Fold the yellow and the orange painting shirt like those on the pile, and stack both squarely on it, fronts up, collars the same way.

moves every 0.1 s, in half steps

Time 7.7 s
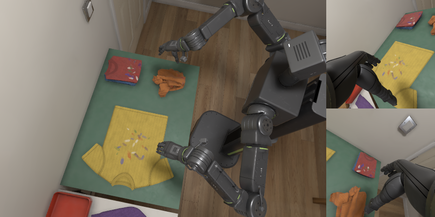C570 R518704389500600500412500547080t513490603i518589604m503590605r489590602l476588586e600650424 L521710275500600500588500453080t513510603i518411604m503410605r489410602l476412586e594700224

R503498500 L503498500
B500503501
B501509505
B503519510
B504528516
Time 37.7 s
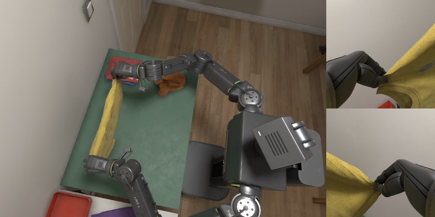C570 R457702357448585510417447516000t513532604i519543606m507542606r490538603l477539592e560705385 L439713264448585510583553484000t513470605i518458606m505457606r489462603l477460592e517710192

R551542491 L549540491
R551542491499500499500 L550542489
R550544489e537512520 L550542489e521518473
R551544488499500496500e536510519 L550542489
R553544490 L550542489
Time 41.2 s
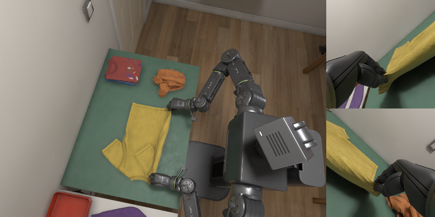C570 R527767343466594507408465518000t513532604i519543606m507542606r490538603l477539592e605717397 L503772251448585510583553484000t513470605i518458606m505457606r489462603l477460592e558738168

R531528493499500493500 L523522495e528512498
R531528493499500493500 L522522494e523510498
R531526493499500493500 L522520494
R530526494499500493500 L520520495
R529524496499500493500 L519518497
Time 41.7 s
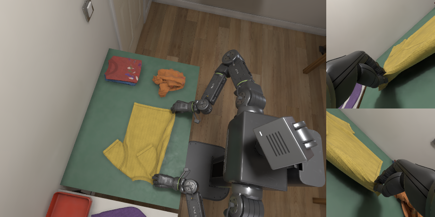C570 R533773342471595506406470518000t513532604i519543606m507542606r490538603l477539592e607718397 L507777250448585510583553484000t513470605i518458606m505457606r489462603l477460592e563740168

R526522495499500493500 L516516496
R523520495497500494500 L514514498
R517514495499500496500 L511510498
R513510496 L509506498
hold
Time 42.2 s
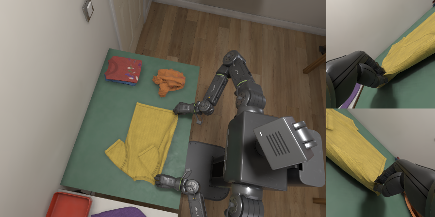C570 R537777341474596505405474519000t513532604i519543606m507542606r490538603l477539592e609718397 L510780250448585510583553484000t513470605i518458606m505457606r489462603l477460592e564740168

hold
L501500499
hold
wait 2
R497496500499500496500
R493494501498500491500
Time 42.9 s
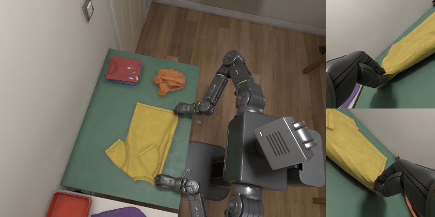C570 R537777341476597505405475519000t513532604i519543606m507542606r490538603l477539592e609718396 L510780250448585510583553484000t513470605i518458606m505457606r489462603l477460592e564740168

R487492504498500486500 L504500499
R481490503497500481500 L504502499
R479490503497500479500
R479492503495500477500 L504502499
R479496503495500477500
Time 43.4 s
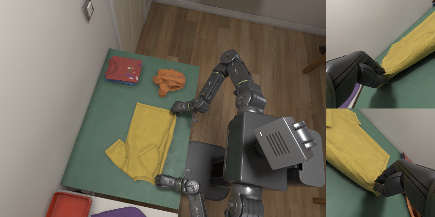C570 R534776342490599502402489519000t513531604i519543606m507542606r490538603l477539592e605718397 L510780250448585510583553484000t513470605i518458606m505457606r489462603l477460592e565740168

R479500503495500477500
R479506503495500477500
R477510505497500476500
R477512505495500477500e466504496 L501500499
R480512502495500480500
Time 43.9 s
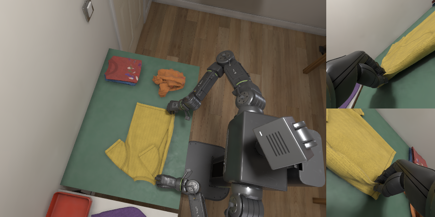C570 R529778343507600499402507519000t513532604i519543606m507542606r490538603l477539592e598719396 L511781250448585510583553484000t513470605i518458606m505457606r489462603l477460592e565740168

R486510502496500484500
R490508501498498489500 L504500499
R496504501499500493500
hold
hold
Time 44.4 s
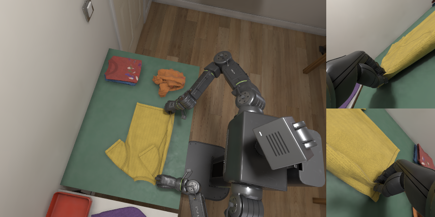C570 R528779343514599497403514519000t513532604i519543606m507542606r490538603l477539592e595719395 L511781250448585510583553484000t513470605i518458606m505457606r489462603l477460592e565740168

hold
hold
hold
R500500500 L500500500
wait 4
Rt504532483i497481491m497491495r500502500l499502500 Lt504465481i497519490m499511494r500499500l500499500
R499500499t501516493i498494497m497501498r500507500l498507501 Lt502481491i499506496m499500497r500494500l498491501
R497500500t500494500i499512501m498513500r499519501l498521501 Lt500503499i499488500m498489500r499483500l498481501
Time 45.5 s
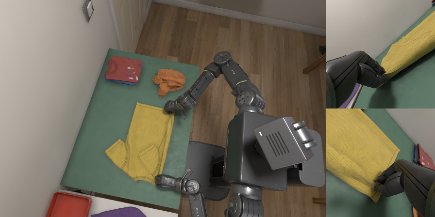C570 R527780343514599497403514519000t512532604i518544606m504544605r489542603l476544593e595720395 L511781250448585510583553484001t514469604i518456606m506455606r489458603l476456592e565741168

R494500500t500485501i499514500m500515500r499523501l499521500 Lt499514500i500482500m497484500r500481500l499480500
R493498501t500482501i500518499m500514500r500516500l501514499 L503498500t499517500i499483499m498484499l501487499
R493498501t500487500i500512499m499510500r501507499 L504498499t499513500i500488499m499490499r501492499l501494499
R490498501t500496500i500506500r501502499l501504499 Lt500505500i500496500r500495499l502496499
R490498501i500501500 L504500499m500499500
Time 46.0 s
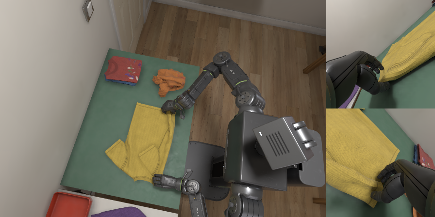C570 R525780343514599497403514519033t513516605i517562606m503562605r490561603l476562592e594720395 L511781250448585510583553484031t513482604i518437605m503438605r489439602l477438592e565741168

R489498502t500501500 L504500499t500503501r500498500l501498500
R489498502 L506498497e510502499
R489498502 L509496498e516504499
R489496502 L511492498t500504500e520504498
R487494501 L514488498499500499500e519502497
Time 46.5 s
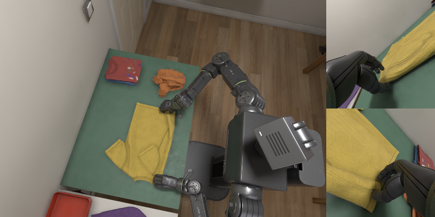C570 R523779344514599497403514519032t513517604i517562605m503562605r490562602l476564592e592721394 L512780249448585510583553484033t513484605i518438605m503438605r489438602l477436592e567741167

R486490502 L516482496500500497500t500502500e517500495
R486488502 L514478498499500496500t500499500e514500495
R486484502 L511474498500500494500t500498500e513500496
R486476502501500501500 L508468500498500491500e513502499
R484468504501500504500 L503460503499500490500e511506503
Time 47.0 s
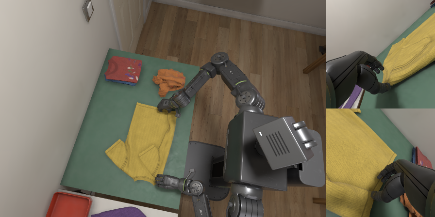C570 R519776344514599497403514519032t513517604i517562605m503562605r490562602l476564592e590720394 L515775249452587509586549483033t513484604i518438605m503438605r489438602l477436592e570741166

R484454504501500507500 L498452507496500487500e507512510
R483444502501500507500 L495452510498500486500e502518517
R483438502502500509500 L495464507498500489500e498516515
R484440504502500509500
R491458502501500507500 L500492500
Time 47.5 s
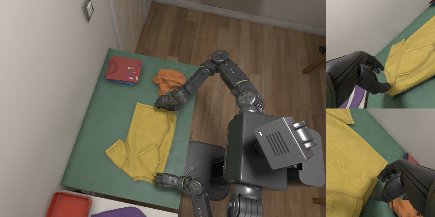C570 R515765345508600499402508519032t513517604i517562605m503562605r490562602l476564592e589717395 L514768250459591508589541483033t513483604i518438605m503438605r489438602l477436592e571744169

hold
hold
R501498499
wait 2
R497498500 L493496504499500499500
R490498501500498503500 L480492510499500496500e492516521
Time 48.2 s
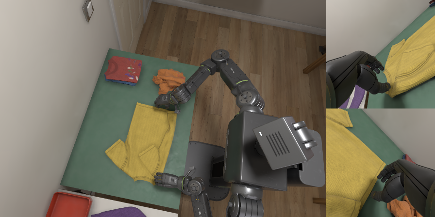C570 R514763345507600499402507520032t513517604i517562605m503562605r490562602l476564592e589716395 L513767251460591508590541483033t513483604i518438605m503438605r489438602l477436592e571744169

R479498503501498504500 L460482518498500491500e486532540
R470500506501500504500 L442478526498500486500e479544560
R466500507501500504500 L435474530498500486500e462542568
R466500507501500504500 L433472534498502486500e483560597
R467498506500500506500 L433472534499502487500e539596670
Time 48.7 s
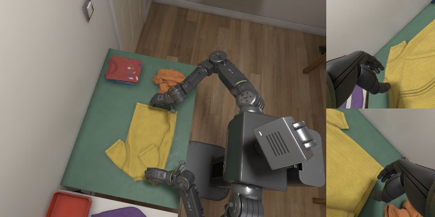C570 R508763347504600499402504519032t513517604i517562605m503562605r490562602l476564592e586717394 L501763257469595506593532481033t513483604i518438605m503438605r489438602l477436592e566752181

R467498506500500506500 L434474531499500487500e586608757
R469498507501500504500 L435480524496498487500e594576813
R469498507501500504500 L447490519496498487500e563526784
R477500505 L468498513e531496688
Le513490591
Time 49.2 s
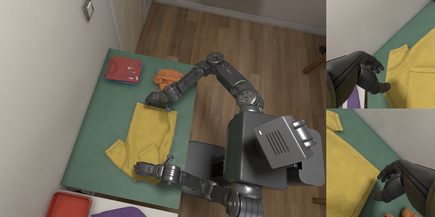C570 R501763349501600499402501519032t513517604i517562605m503562605r490562602l476564592e582719392 L490760262477597505595523481033t513483604i518438605m503438605r489438602l477436592e579766233

hold
hold
hold
R501498499 L501500499
L501500499499500499500
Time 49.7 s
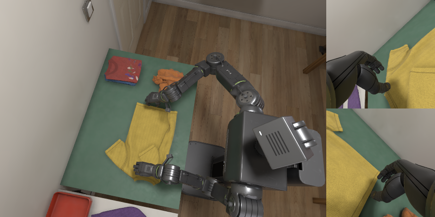C570 R501763348501600500402501519032t513517604i517562605m503562605r490562602l476564592e582719392 L489760262477597505595524481033t513483604i518438605m503438605r489438602l477436592e580765237

hold
hold
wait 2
L499498501501500501500
L493494520504506502500e486498497
L481486556508514503500e462496491
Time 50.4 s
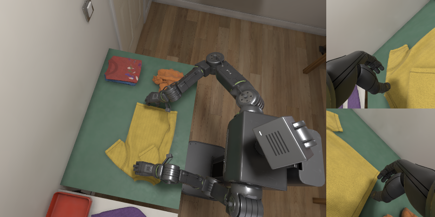C570 R501763348501600500402501519032t513517604i517562605m503562605r490562602l476564592e582719392 L489759263477597505595523481033t513483604i518438605m503438605r489438602l477436592e579765237

L467476600513526505500e428492484
L461472641515534505500e396484478
L460474664514542501500e367470470
L463488664509542495500e346452462
L461508638501534486500e335430456
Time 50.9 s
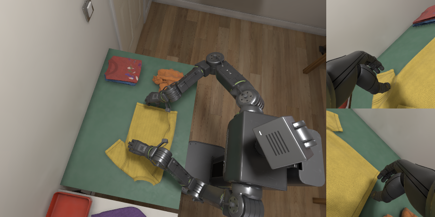C570 R501763348501600500402501519032t513517604i517562605m503562605r490562602l476564592e582719392 L481755292479596518588527460033t513483604i518438605m503438605r489438602l477436592e557761233

L449532593490520480500e335408450
L426546535483504475500e344390445
L402548476480484475500e361378443
L383538426480468478500e384376444
L377520396482458484500e409382448
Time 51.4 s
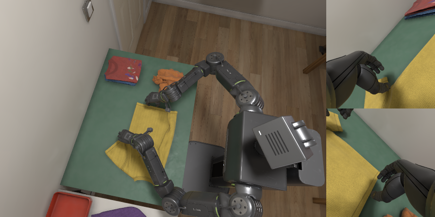C570 R501763348501600500402501519032t513517604i517562605m503562605r490562602l476564592e582719392 L466764300495600507590507458033t513483604i518438605m503438605r489438602l477436592e526739222

L386502385488456490500e431396455
L410490398492462494500e455420465
L444488430496474496500e473448479
L472492463499486499500
hold
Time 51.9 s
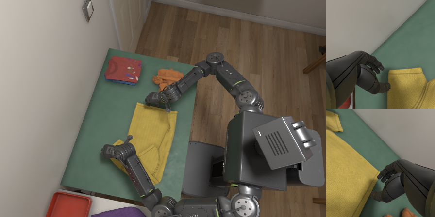C570 R501763348501600500402501519032t513517604i517562605m503562605r490562602l476564592e582719392 L449764281500600500598500480033t513483604i518438605m503438605r489438602l477436592e516723215

hold
hold
R501500499
R497502500 L501500499
R492506500 L501504499
R483512502 L500512500
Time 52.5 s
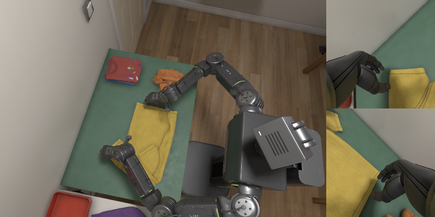C570 R500764348501600500402501519032t513517604i517562605m503562605r490562602l476564592e582719392 L448764281500600500598500481033t513483604i518438605m503438605r489438602l477436592e516723215

R474518505 L497520500
R466526507501500501500 L496526501
R460530507 L493530501
R456532508 L493532501
R454534509 L493534501
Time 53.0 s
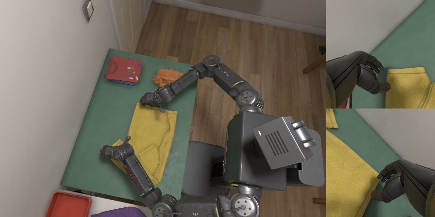C570 R493769350501600500402501519032t513517604i517562605m503562605r490562602l476564592e578722389 L447769282500600500598500481033t513483604i518438605m503438605r489438602l477436592e517725217

R454534509 L494534503
R456532508 L494534503
R460530507 L493530501
R464526506 L496526501
R473518503 L499520501
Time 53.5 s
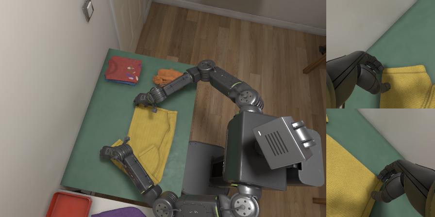C570 R483776352501600500402501519032t513517604i517562605m503562605r490562602l476564592e572726384 L445776282500600500598500481033t513483604i518438605m503438605r489438602l477436592e518727220

R481512503 L500514500
hold
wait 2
L501498499
hold
hold
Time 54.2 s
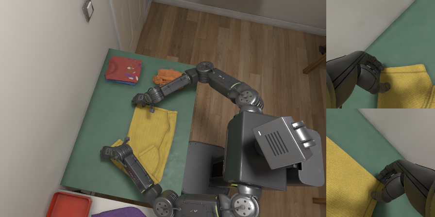C570 R481778352500600500402500519032t513517604i517562605m503562605r490562602l476564592e571726383 L444778283500600500598500481033t513483604i518438605m503438605r489438602l477436592e518727221

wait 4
R500504500 L500504500
R498510504 L497510500
R497516506 L497518500
R497518506e496500496 L497520500
R500516503 L500518500
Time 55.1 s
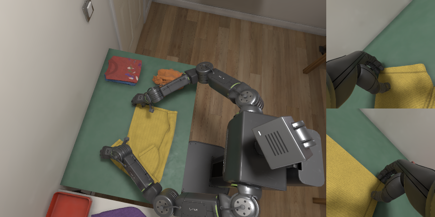C570 R480781354500600500402500519032t513517604i517562605m503562605r490562602l476564592e571727383 L444781283500600500598500481033t513483604i518438605m503438605r489438602l477436592e518728223

R500512500 L500512500
R501510499 L501508499
R501508499 L501506499
L501506499
R501504499
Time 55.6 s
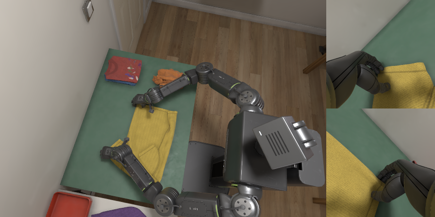C570 R480783354500600500402500519032t513517604i517562605m503562605r490562602l476564592e570727382 L443783283500600500598500481033t513483604i518438605m503438605r489438602l477436592e519728224

hold
hold
Rt500502500i500497500m500497500r500497500l501496500 Lt500497500i500503500m500502500r500503500l500502500
Rt500505500i500495500m500495500r500494500l501494500 Lt500495500i500505500m500504500r500505500l500504500
Ri500495500m500495500 Ll500504500
Ri500495500m500495500r500494500l500495500 Lt500495500i500505500m500504500r500505500l500504500
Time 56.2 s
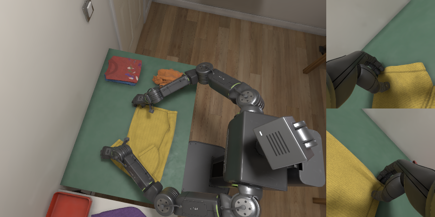C570 R480783354501600500402501519026t512519604i517558605m503558605r490557602l477559592e570727382 L443783283500600500598500481027t512481605i518441605m503441605r489442602l477440592e519728225

Rt500505500i500495500m500495500r500494500l500495500 Lt500495500i500505500m500504500r500505500l500505500
Ri500495500m500495500r500494500l500495500 Lt500495500i500505500m500504500r500505500l500505500
Rt500505500i500494500m500495500r500494500l500495500 Lt500495500i500505500m500504501r500505500l500505500
Rt501506500i500494500m500494500r500494500l500495500 Lt500495500i500505500m500504501r500505500l500505500
Ri500494500m500494500r500494500l500495500 Lt500494500i500506500m500505500r500505500l500505500
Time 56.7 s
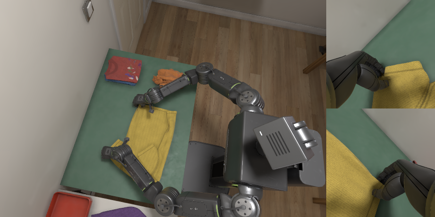C570 R480783354501600500402501519015t512523605i517550606m503551606r490548603l477552592e570727382 L443783283500600500598500481016t512476605i518448606m503447606r489450602l477447592e519728225

Rt501506500i500494500m500494500r500494499l500495500 Lt500494500i500506500m500506500r500505500l500506500
Rt500507500i500494500m500494500r500494499l500495500 Lt500493500i500506500m500506500r500505500l500506500
Rt500507500i500493499m500494500r500494500l500495500 Lt500493500i500506500m500505500r500505500l500506500
Rt500508499i500493498m500494499r500495500l500495500 Lt501492499i500506499m500506499r500505500l500506500
Rt501506499i500497499m501498499l500494500 Lt501492499i500507498m500506499r500505500l500506500
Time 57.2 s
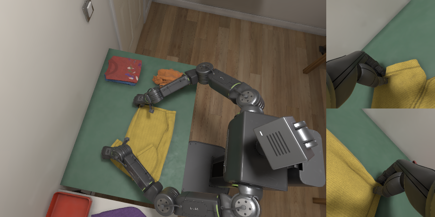C570 R480783353500600500402500519002t512527606i518542605m503543606r489540602l477544592e570727382 L444783283500600500598500481002t512469606i518456606m503455606r489457602l476456592e519728225

Rt502520493i499491496m501494497 Lt500491499i500506498m500506500r500505500
Rt504532485i498484492m501491495 Lt500496499m500505500
Rt505539478i498479489m501489494 Lt501495498i499504499
Lt502480493i498508497m501504497
Lt504466485i498515493m501507495
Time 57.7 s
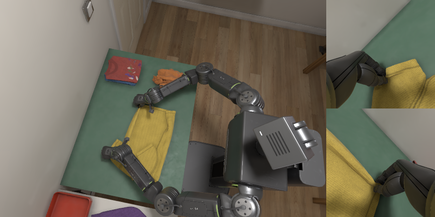C570 R480783354500600500402500519000t512530605i518542605m503541605r490538602l477540592e570727382 L443783283500600500598500481000t512469606i518458606m503459606r489462602l476460592e519728225

Lt506457476i497520489m501510493
Li498521489
hold
hold
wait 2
R503500500500500503500 L503502497
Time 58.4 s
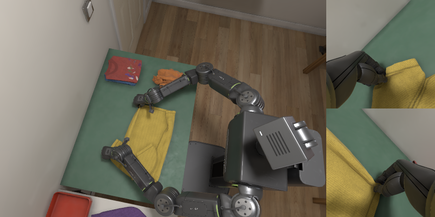C570 R480783353500600500402500519000t512530605i518542606m503541605r490538602l477540592e570727382 L443783283500600500598500481000t512467606i518457606m505458606r489462602l476460592e519728225

R507494499 L507496496500500503500
R511488498501500504500 L513488496
R516482496503500506500 L517478495500500506500
R517478495501500507500 L522468494501500507500
R519478497502500509500 L524464494502500509500
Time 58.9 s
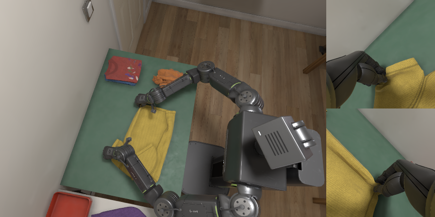C570 R482780353496600501402496519000t512530605i518542606m503541605r490538602l477540592e573727384 L446779283496600500598504481000t512467606i518456606m505457606r489462602l476460592e519729220

R519480497502500509500 L524462494502500509500
R520484495501500510500 L527462494502500509500e500496465
R520486495502500511500 L530458491502500511500
R522486494502500511500 L533454492502500511500
R520486495502500511500 L534454493502500511500
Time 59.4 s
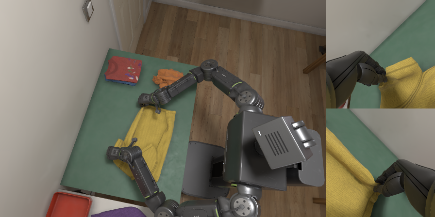C570 R486777353489599503402489519000t512530605i518542606m503541605r490538602l477540592e578727386 L452771281489599502597512481000t512467606i518456606m505457606r489462602l476460592e520729212

R520488495502500511500 L533456494502500511500
R516490496501500510500 L527466494502500509500
R513494496501500507500 L520474495501500507500
hold
hold
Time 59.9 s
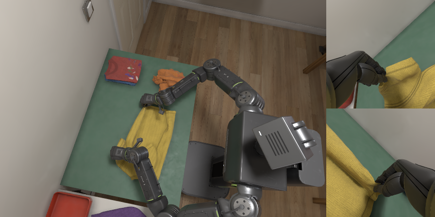C570 R488776352483599503403483519000t512530605i518542606m503541605r490538602l477540592e581727388 L456765281483598503597517481000t512467606i518456606m505457606r489462602l476460592e521729207

R501498499
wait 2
R503496500500500503500 L509494498501500501500
R504494499501500504500 L513492496
R506490497501500507500 L522486494503500506500
R509486498502500509500 L529482493502500509500
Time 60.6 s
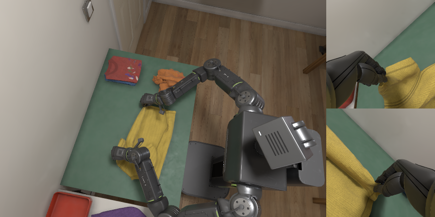C570 R488775352481598504404481519000t512530605i518542606m503541605r490538602l477540592e582727388 L457764280482598504596519481000t512467606i518456606m505457606r489462602l476460592e521729206

R510482496502500511500 L539476492502500511500
R511480498502500511500 L546474491502500514500
R513480496502500514500 L550474489502500514500
R513482496504500516500 L553476490502500514500
R513486496504500516500 L550482489502500514500
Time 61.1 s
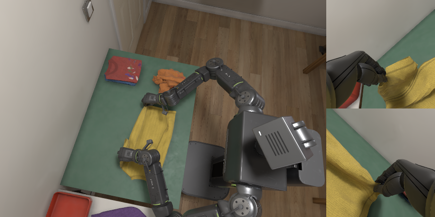C570 R490771352472596505406472518000t512530605i518542606m503541605r490538602l477540592e586727389 L466758279472596505594528482000t512466606i518456606m505457606r489462602l476460592e525731200

R513490496502500514500 L550488489502500514500e515506475
R514494498502500514500 L546494491504500513500
R514498498502500514500 L546500491502500511500
R516502496502500514500 L546508491502500511500
R517504495502500514500 L546512491502500511500
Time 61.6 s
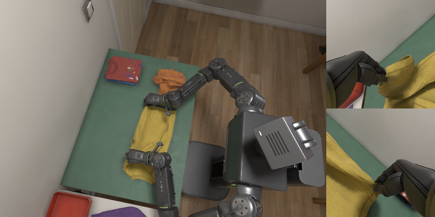C570 R492770351462592507409462517000t512530605i518542606m503541605r490538602l477540592e590728390 L475757277463593507591538482000t512466606i518456606m505457606r489462602l476460592e528734195

R519504497504500516500e517506501 L547516489502500511500
R520506495504500516500 L547520489502500511500
R520506495504500516500m501489494 L544522489502500514500
R519508494504500513500 L544524492502500511500e535530487
R517508495504500513500 L541524492502500511500e543536491
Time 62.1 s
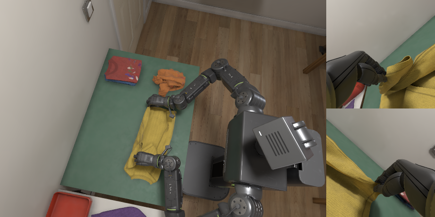C570 R496771351453588509414452516000t512530605i518542606m504541605r490538602l477540592e594729390 L485761275455589509587546483000t512466606i518456606m505457606r489462602l476460592e534739191

R516508496502500511500 L539524492501500510500e548540494
R516508496501500513500 L537526493501500510500e553542495
R517510498501500513500 L534528493502500509500e555542495
R517514498504500513500 L533532494502500509500e560542497
R517516495504500513500 L531534493501500507500e562538497
